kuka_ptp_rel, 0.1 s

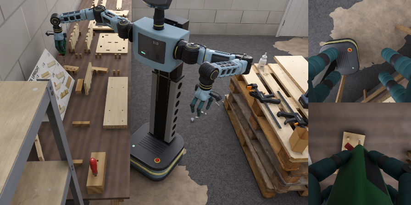R joints 80 108 -91 66 -83 82 -80, 212 -731 174, 0 0 -100, -80 -60 0, 18, tips 20 -17 130, 19 17 130, -19 17 130, -19 -18 130. L joints 92 111 -76 128 -80 103 11, 288 434 281, 0 0 -100, 99 -14 0, 54, tips 19 35 131, 19 -35 131, -19 -35 131, -19 35 131. Torso joints 734. Base. Camera 1208 763 1105, -64 -42 -65, -58 81 5

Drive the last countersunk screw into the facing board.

R: PTP_REL {A1 -0.02, A2 0.21, A3 0.82, A4 0.29, A5 -0.35, A6 0.71, A7 0.17}
R: GRIP(3.3)
L: GRIP(54.6)
